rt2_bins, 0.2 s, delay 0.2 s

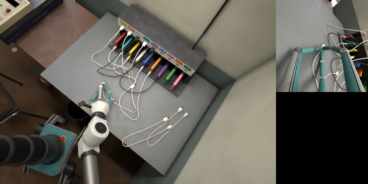R 417 -263 13, 77 30 -56, 57 -71 41, 4, tips 0 -9 198, 8 4 198, -7 4 199. Base. Camera 180 -464 841, 32 3 -95, 33 -94 8

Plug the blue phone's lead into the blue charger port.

0 128 128 128 127 128 127 255 128 128 128 128 128 128 128 128 128 128 128 128
